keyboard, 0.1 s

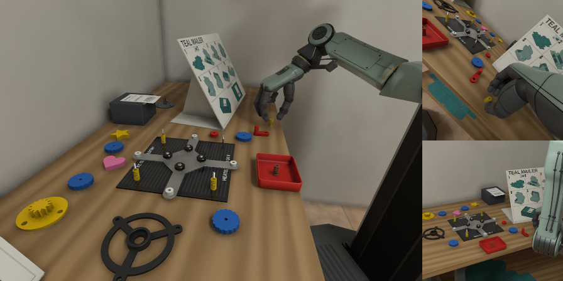R 212 277 695, 0 100 0, -100 0 -5, 28, tips 19 33 149, 31 80 150, 8 80 150, -13 48 79. Camera 317, 1 48 88, 100 -2 0

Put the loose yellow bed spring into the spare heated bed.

> f4
